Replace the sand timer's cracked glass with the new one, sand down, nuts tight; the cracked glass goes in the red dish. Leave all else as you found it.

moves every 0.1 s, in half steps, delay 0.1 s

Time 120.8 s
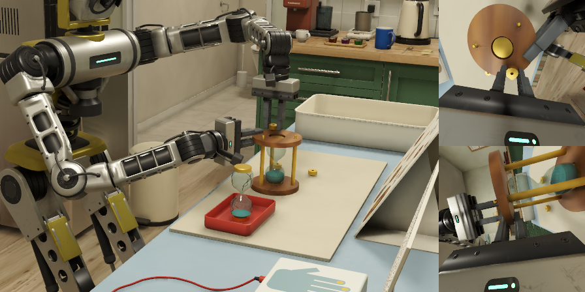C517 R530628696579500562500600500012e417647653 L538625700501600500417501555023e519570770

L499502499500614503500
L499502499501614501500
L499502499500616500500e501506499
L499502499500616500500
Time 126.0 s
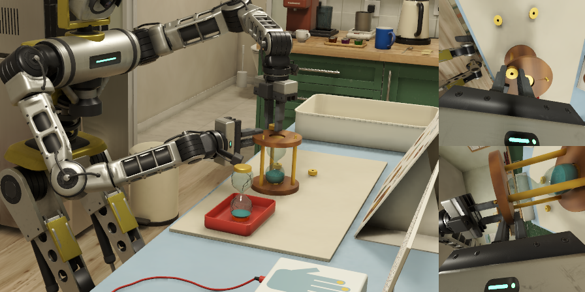C517 R530628696579500562500600500012e417647653 L538625700501600500556500417024e516562769

L500500500500618500500
L500500500500618500500
L499500499500618500500e503508500
L500500497500618500500
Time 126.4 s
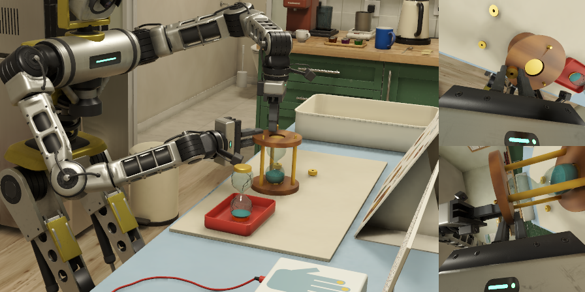C517 R530628696579500562500600500012e417647653 L538625700500600500471500404024e517565770

L500500497500618500500
L500500500500618500500
L500500500500618500500
L499500499500618500500e501504499
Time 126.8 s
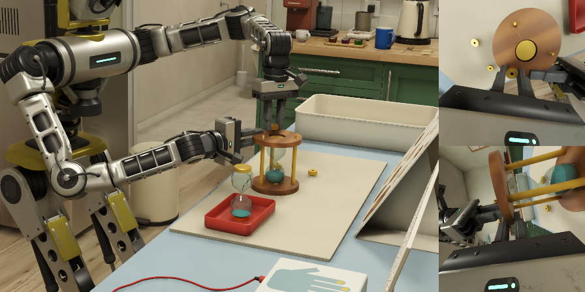C517 R530628696579500562500600500012e417647653 L538625700501600500407501463024e518568770

L499500499500618500500
L499500499500618500500
L500500500499618501500
L500500500499618501500
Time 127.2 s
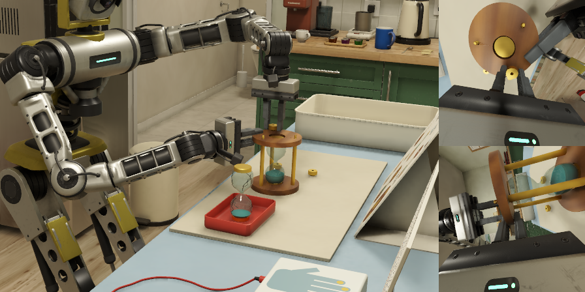C517 R530628696579500562500600500012e417647653 L538625700501600500413500549024e519570770

L500500497500618500500
L500500497500618500500
L499500499500618500500e500502500
L499500499500618500500
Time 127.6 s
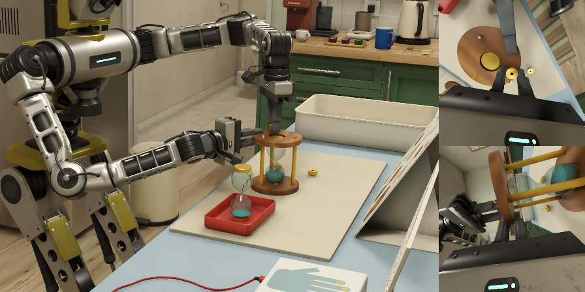C517 R530628696579500562500600500012e417647653 L538625700500600500483500599024e519572770

L499500499500618500500
L499500499500618500500
L500500500500618500500
L500500500500610500500
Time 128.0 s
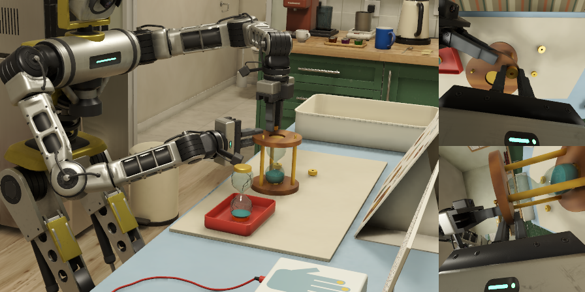C517 R530628696579500562500600500012e417647653 L538626700501600500566500575024e519574770

L500500500500568500500
L500500500500524500500
hold
hold
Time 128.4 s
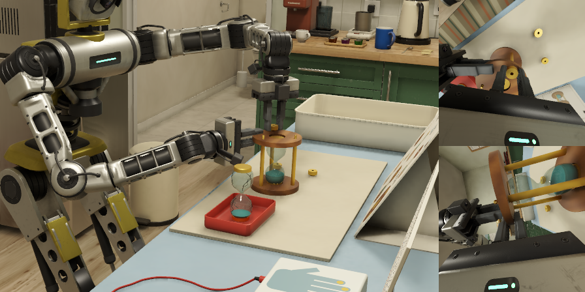C517 R530628696579500562500600500012e417647653 L538626700501600500591500542024e520575770

L500500500500500500510
hold
hold
hold
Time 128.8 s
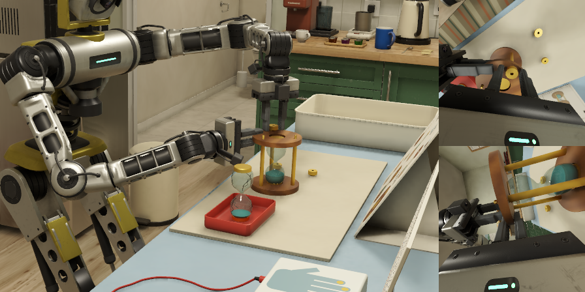C517 R530628696579500562500600500012e417647653 L538626700501600500591500542034e520575770

L500500500500492500500e499490499
L500500500500450500500
L500498500500406500500
L500500500500386500500
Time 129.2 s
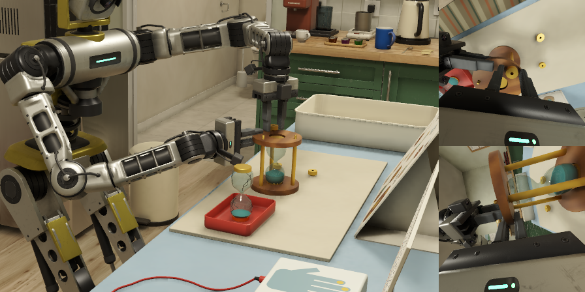C517 R530628696579500562500600500012e417647653 L538626700501600500577500564034e519574770

L500500500500384500500
L499500499500382500500
L500500500500382500500e497488500
L500500500500382500500
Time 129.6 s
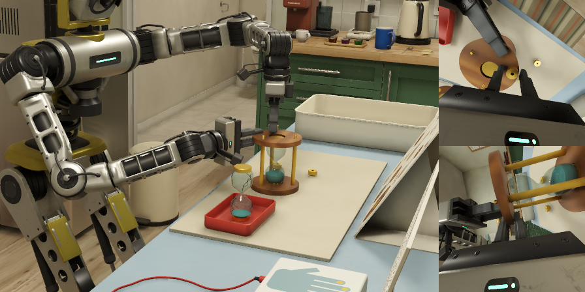C517 R530628696579500562500600500012e417647653 L538626700500600500489500599034e519572770

L500500500500382500500
L500500500500382500500
L500500500500382500500
L500500500500382500500e497486500
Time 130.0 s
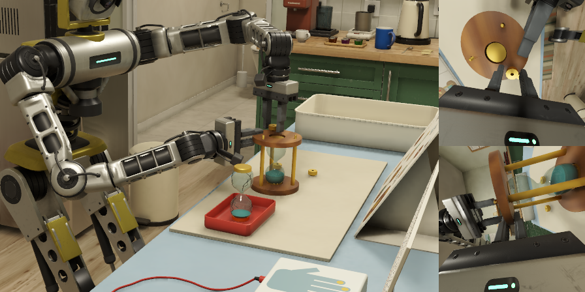C517 R530628696579500562500600500012e417647653 L538626700500600500422500562034e519571770

L500500500500382500500
L500498500500382500500
L500500500500384500500
L500500500501384499500
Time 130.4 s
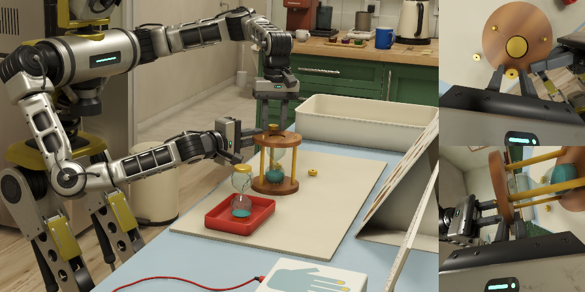C517 R530628696579500562500600500012e417647653 L538626700500600500402500478034e518569770

L500500500501382499500
L500500500500382500500e494484500
L500500500500382500500
L500500500500382500500
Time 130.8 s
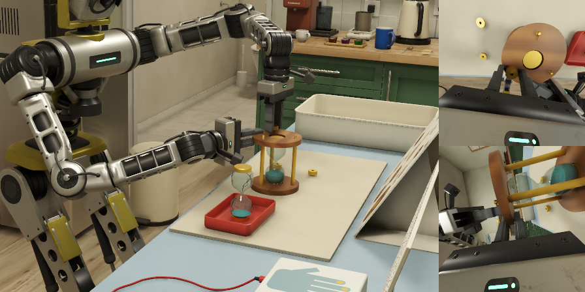C517 R530628696579500562500600500012e417647653 L538626700500600500455500411034e518566769

L500500500500382500500
L500500500500382500500
L499500499500382500500e493482495
L500500500501382499500
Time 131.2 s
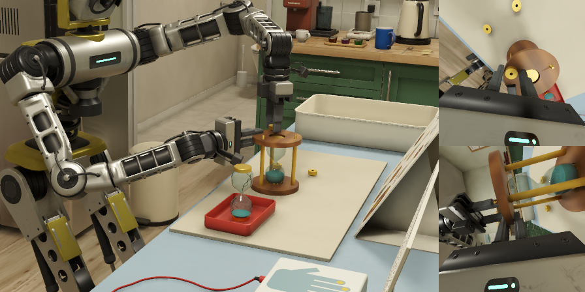C517 R530628696579500562500600500012e417647653 L538626700500600500542500409034e517564769

L500498500501382499500
L500500500500384500500
L500500500499392501466
L500500500500432500500
